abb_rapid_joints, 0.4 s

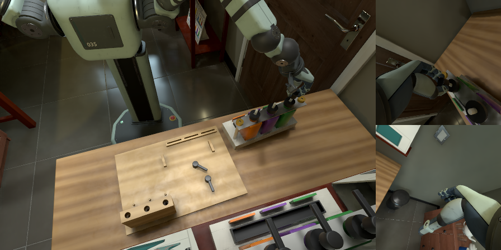R joints 169 36 41 88 78 -27 -37, 476 -329 1239, 1 1 -100, 96 -29 0, 81, tips 13 -10 103, 18 89 104, 3 90 105, -11 90 102. L joints 148 28 -34 90 33 -21 35, 370 645 984, 0 -1 -100, 14 -99 1, 16, tips 12 -25 104, 20 -54 105, 5 -53 105, -8 -36 47. Torso joints 697. Base. Camera 813 277 1536, -54 1 -84, 7 100 -3
T_ROB_R: MoveAbsJ [169.4,36.5,40.6,88.1,78.2,-26.6,-37.4], vmax, fine, tool0;
T_ROB_R: g_MoveTo 80.6;
T_ROB_R: Set_thumb [12.6,-10.4,103.3];
T_ROB_R: Set_index [17.7,89.0,104.3];
T_ROB_R: Set_middle [3.3,89.6,105.3];
T_ROB_R: Set_ring [-10.5,89.9,102.2];
T_ROB_L: MoveAbsJ [147.7,28.2,-34.1,90.2,33.4,-20.7,35.0], vmax, fine, tool0;
T_ROB_L: g_MoveTo 15.6;
T_ROB_L: Set_thumb [12.5,-25.0,104.0];
T_ROB_L: Set_index [19.9,-53.5,105.5];
T_ROB_L: Set_middle [5.3,-52.9,104.8];
T_ROB_L: Set_ring [-8.5,-35.9,47.0];
Set_torso [697.2];
Set_base [0.0,0.0,0.0];

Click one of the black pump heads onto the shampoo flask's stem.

T_ROB_R: MoveAbsJ [169.3,36.4,40.6,88.1,78.2,-26.6,-37.4], vmax, fine, tool0;
T_ROB_L: MoveAbsJ [147.2,28.5,-33.9,90.1,33.3,-20.4,35.3], vmax, fine, tool0;
T_ROB_L: g_MoveTo 0.9;
T_ROB_L: Set_thumb [13.5,-33.3,101.9];
T_ROB_L: Set_index [19.0,-48.4,104.1];
T_ROB_L: Set_middle [5.1,-48.3,102.6];
T_ROB_L: Set_ring [-8.4,-35.9,46.9];
